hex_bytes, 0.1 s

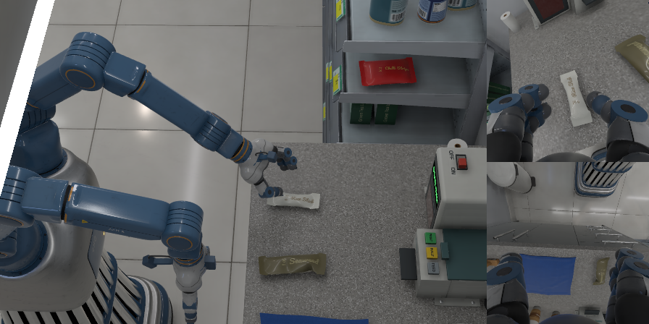R -166 1453 760, 0 100 0, 6 0 100, 115, tips 0 -72 116, 15 70 117, -15 70 117. L 16 1570 1095, 71 70 -10, -35 22 -91, 46, tips 0 35 116, 15 -33 117, -15 -34 117. Camera 2584, -4 81 59, 100 5 0

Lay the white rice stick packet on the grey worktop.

8008008008008008000008008008008008008008008008007E87E575A80C7A273D982800800800800800800800800800
